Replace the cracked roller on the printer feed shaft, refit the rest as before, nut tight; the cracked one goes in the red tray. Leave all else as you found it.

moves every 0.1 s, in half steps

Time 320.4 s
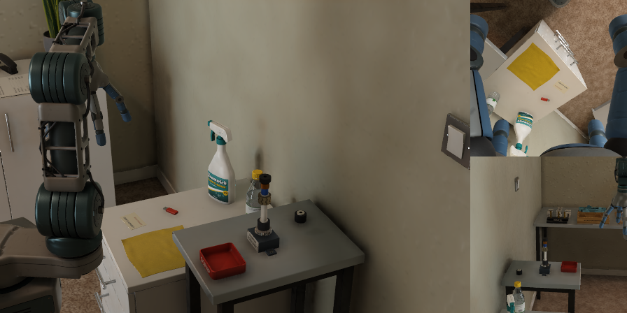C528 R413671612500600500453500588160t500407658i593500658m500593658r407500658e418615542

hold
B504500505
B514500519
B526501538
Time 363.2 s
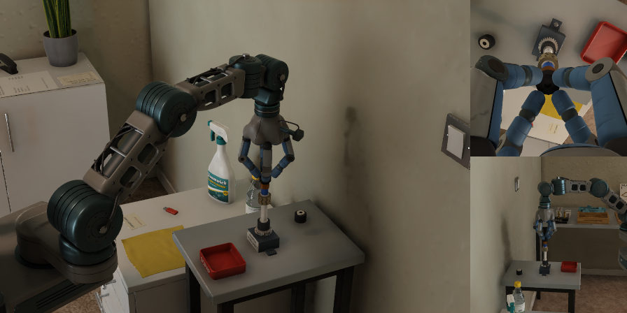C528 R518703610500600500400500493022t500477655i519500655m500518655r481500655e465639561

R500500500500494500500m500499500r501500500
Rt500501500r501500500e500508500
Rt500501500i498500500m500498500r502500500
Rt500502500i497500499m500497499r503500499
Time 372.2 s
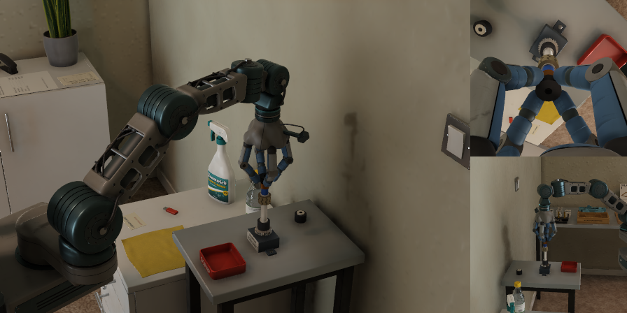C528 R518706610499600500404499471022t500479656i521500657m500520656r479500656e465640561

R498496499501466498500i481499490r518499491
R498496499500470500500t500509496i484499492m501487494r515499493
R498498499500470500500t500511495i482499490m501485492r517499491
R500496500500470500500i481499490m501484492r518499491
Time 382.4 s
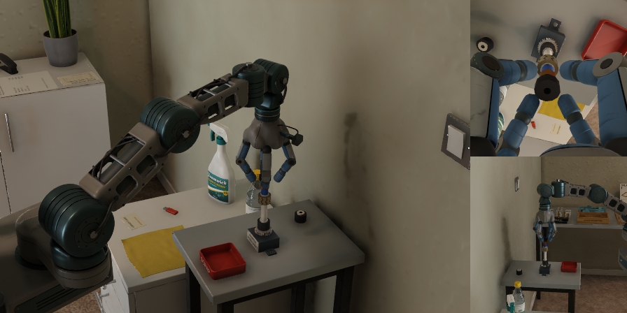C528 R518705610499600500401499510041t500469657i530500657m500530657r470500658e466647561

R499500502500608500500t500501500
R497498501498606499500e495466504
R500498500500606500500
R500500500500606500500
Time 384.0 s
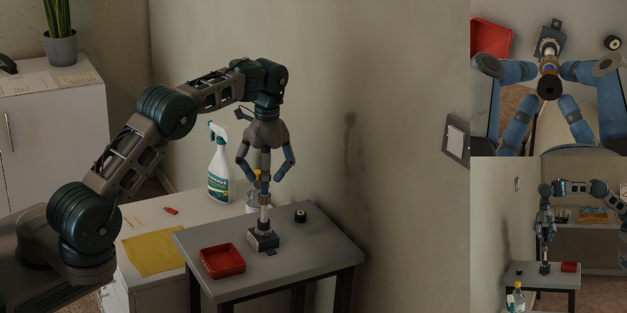C528 R518705610500600500599500487040t500470657i530500657m500530657r470500658e465640562

R500500500500606500500
R501500498500608500500
R500500500500608500500e502504497
R499500502500606500500
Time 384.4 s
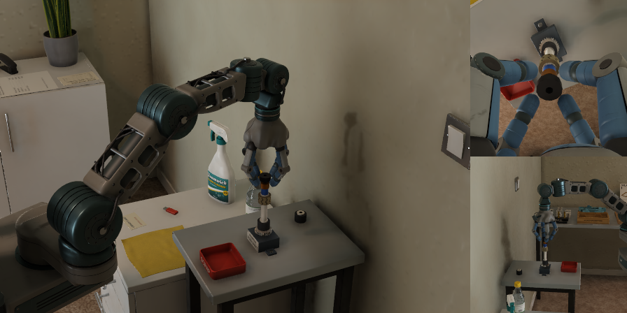C528 R518705610500600500568500426040t500470657i530500657m500530657r470500658e465640562

R500500500500606500500
R500498500501608498500e501500498
R500500500500608500500
R498500499500606500500
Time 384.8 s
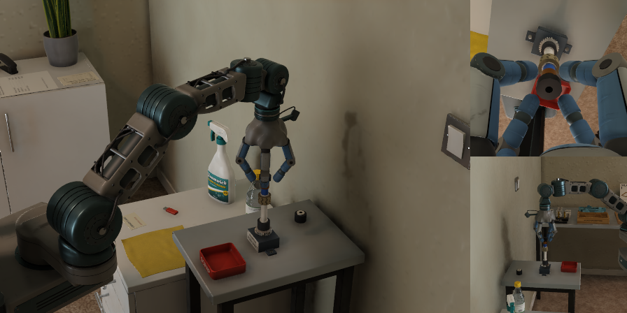C528 R518705610499600500486500401040t500470657i530500657m500530657r470500658e465640561

R500500500500600500500
R500500500500564500500
hold
Re496510502
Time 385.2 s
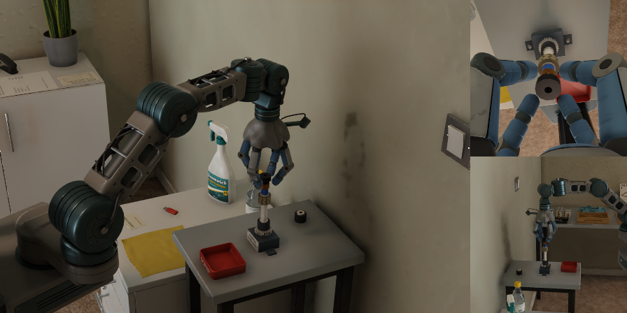C528 R518705610500600500450500414040t500470657i530500657m500530657r470500658e465639561

hold
R500500500500500500500
hold
R500500500
Rt500506500i495500500m500494500r506500500
Rt500510500i490500500m500490500
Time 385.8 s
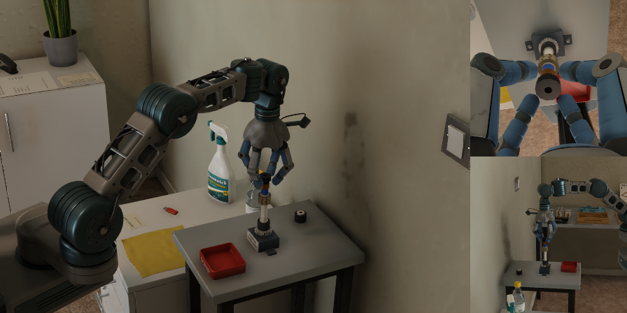C528 R518705610500600500450500414039t500471657i529500657m500529657r471500658e465639561

Rt500505500m500495500r506500500
Rt500505500i495500500m500495500r506500500
R500500500500498500500t500502499i498500499m500497499r503500499
Rt500507497i492500496m500491496r509500496
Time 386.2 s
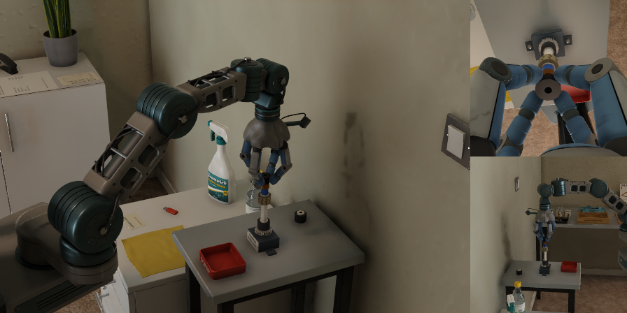C528 R518705610500600500450500413025t500477658i522500658m500522657r478500658e465639561

R498500499500494500500t500510495i486500493m500486493r514500493
R498500499500478500500i486500493
R498498499500456500500r512500494
R500498500500430500500t500510495i485500492m500486493r514500493
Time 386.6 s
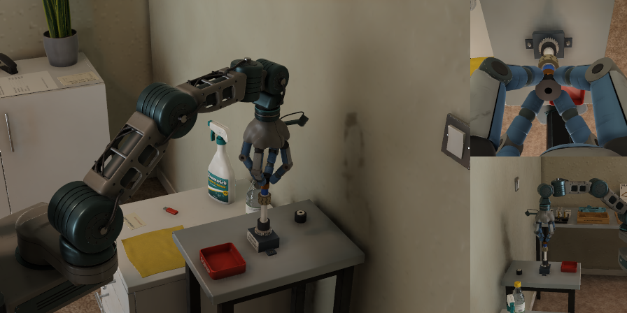C528 R518705610500600500465500406023t500479657i521500657m500520656r479500657e465639561

R500498500500406500500t500512494i483500491m500484492r516500492
R498498499500396500500t500513494i481500490m500482491r518500491
R498498499500394500500
R498498499500394500500
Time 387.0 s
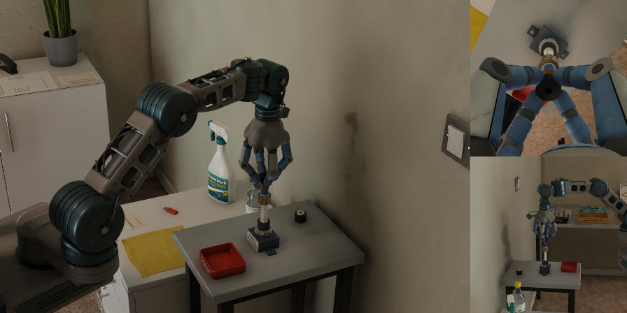C528 R518705610500600500527500404022t500479657i521500657m500520656r480500657e465638561

R498498499500394500500
R498498499500394500500e501516498
R498498499500394500500
R498498499500394500500
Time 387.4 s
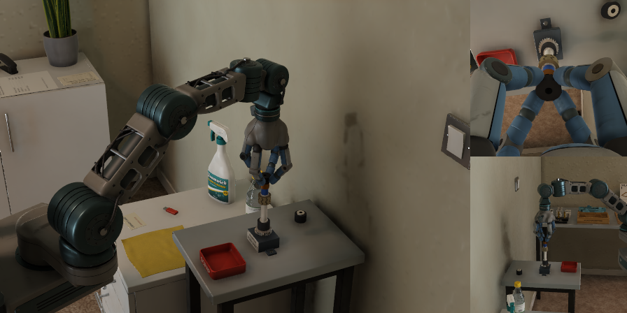C528 R518705610500600500592500460022t500479657i521500657m500520656r480500657e465640561

R498498499500394500500e503502499
R498498499500394500500
R498498499500394500500
R498498499500396500500
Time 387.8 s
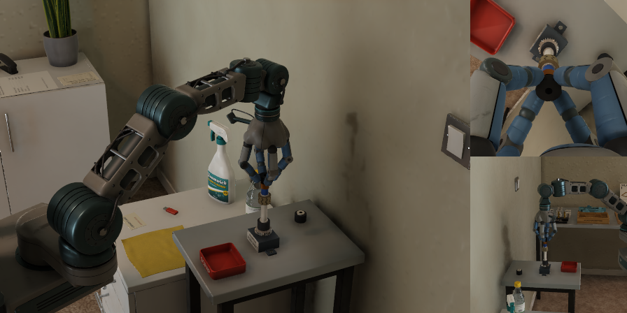C528 R518705610500600500593500536022t500479656i521500656m500520657r480500657e465640561

R498498499500396500500
R498498499499394502500
R498498499499394502500
R498498499500394500500
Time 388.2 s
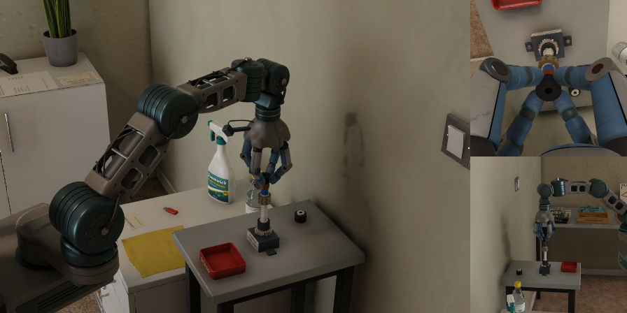C528 R518705610499600500541500591022t500479657i521500656m500520656r480500657e465639561

R497498498500394500500
R498498499500394500500
R498498499500394500500
R498498499500394500500
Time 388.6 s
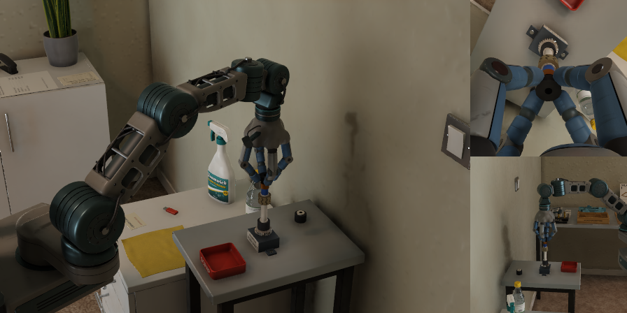C528 R518705610500600500465500594022t500479657i521500656m500520656r480500657e465639561

R498498499500394500500
R498498499500394500500
R498498499500394500500
R498498499500396500500
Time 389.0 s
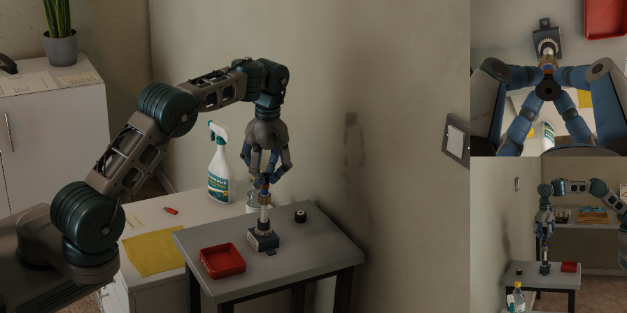C528 R518705610499600500409499542022t500479657i521500656m500520656r480500657e465639561

R498498499500396500500
R498498499500394500500
R498498499500398500500
R498498499501420498500
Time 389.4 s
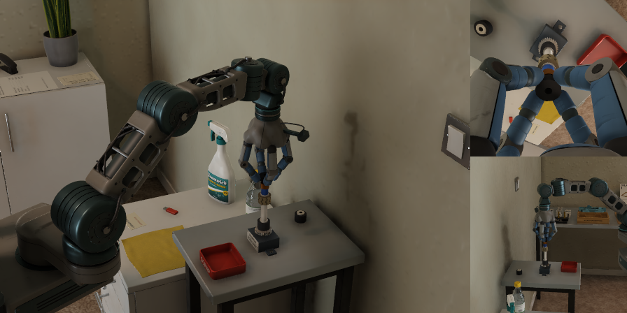C528 R518705610499600500406499467022t500479657i521500656m500520656r480500657e465638562

R498498499501442498500
R500498500500454500500
R500498500500458500500
R498498499500462500500
